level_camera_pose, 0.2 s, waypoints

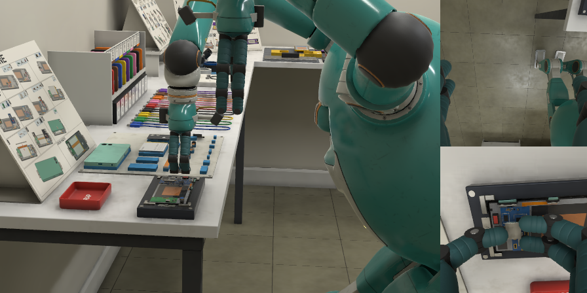R -69 446 1438, 1 100 0, -8 0 -100, 10, tips 0 -14 129, 12 13 130, -12 13 131. L 24 213 1088, 0 100 0, 9 0 100, 126, tips 0 75 145, 12 -74 147, -12 -74 147. Base. Camera 1251, 1 26 96, 100 -2 0
R483611610501600500492500400010t500500500i500500500m500500500 L506553522500600500509500600126t500500500i500500500m500500500 B500500500

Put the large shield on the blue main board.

R483613608500600500492500400000t500503498i500498499m500497498 B499500500
